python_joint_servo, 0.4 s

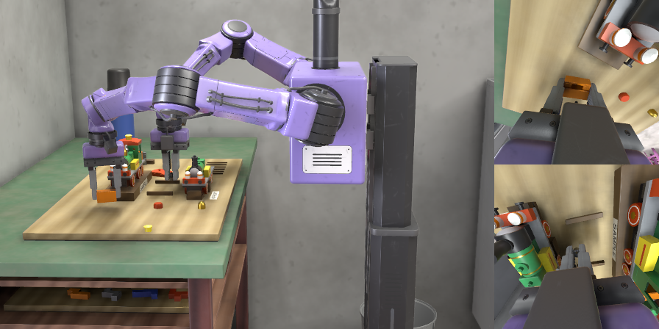R joints 121 26 56 107 -45 -77 -2, 453 -77 60, 0 0 -100, 100 3 0, 11. L joints 107 22 65 77 -43 -91 5, 577 99 60, 0 0 -100, -95 -33 0, 45. Torso joints 705. Base. Camera 53 1684 526, 11 -96 -24, -99 -11 -2
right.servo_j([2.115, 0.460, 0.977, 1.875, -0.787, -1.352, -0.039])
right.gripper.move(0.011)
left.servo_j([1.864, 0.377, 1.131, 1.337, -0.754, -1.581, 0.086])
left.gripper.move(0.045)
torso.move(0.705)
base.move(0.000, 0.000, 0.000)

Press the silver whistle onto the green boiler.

right.servo_j([2.243, 0.496, 1.023, 1.899, -0.625, -1.477, -0.022])
right.gripper.move(0.000)
left.servo_j([1.865, 0.377, 1.130, 1.340, -0.756, -1.579, 0.087])
left.gripper.move(0.035)
